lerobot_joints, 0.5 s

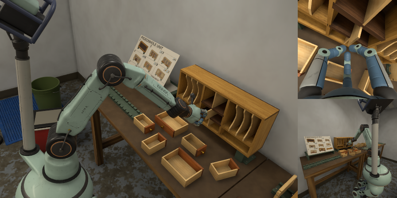R joints 34 22 102 106 22 -27, 590 -309 171, 80 -16 -57, -19 -98 1, 9, tips 0 -12 146, 11 7 146, -11 6 147. Torso joints 230. Base. Camera -341 -728 943, 63 53 -57, 68 -73 6
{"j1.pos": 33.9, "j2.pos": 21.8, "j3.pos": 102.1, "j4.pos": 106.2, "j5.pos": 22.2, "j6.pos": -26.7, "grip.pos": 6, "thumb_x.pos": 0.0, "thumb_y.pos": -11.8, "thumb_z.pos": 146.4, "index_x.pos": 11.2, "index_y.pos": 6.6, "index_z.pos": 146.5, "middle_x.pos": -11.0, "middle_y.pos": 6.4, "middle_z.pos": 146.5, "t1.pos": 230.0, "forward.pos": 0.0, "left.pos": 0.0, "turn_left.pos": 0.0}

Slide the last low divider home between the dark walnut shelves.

{"j1.pos": 32.8, "j2.pos": 24.8, "j3.pos": 96.4, "j4.pos": 100.7, "j5.pos": 20.7, "j6.pos": -20.1, "grip.pos": 6, "thumb_x.pos": 0.0, "thumb_y.pos": -11.9, "thumb_z.pos": 146.5, "index_x.pos": 10.0, "index_y.pos": 5.6, "index_z.pos": 146.9, "middle_x.pos": -10.9, "middle_y.pos": 6.4, "middle_z.pos": 146.9, "t1.pos": 230.0, "forward.pos": 0.0, "left.pos": 0.0, "turn_left.pos": 0.0}
